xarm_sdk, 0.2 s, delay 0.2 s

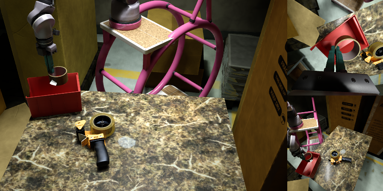R 749 10 186, 0 1 -100, -34 94 0, 3. Camera 1248 1140 1015, -54 -56 -64, -74 67 3
arm.set_servo_cartesian([749.2, 10.2, 185.5, 179.7, 0.3, -160.0])
arm.set_gripper_position(36)

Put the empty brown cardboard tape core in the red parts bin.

arm.set_servo_cartesian([750.2, 14.5, 123.4, 179.7, 0.3, -160.0])
arm.set_gripper_position(0)
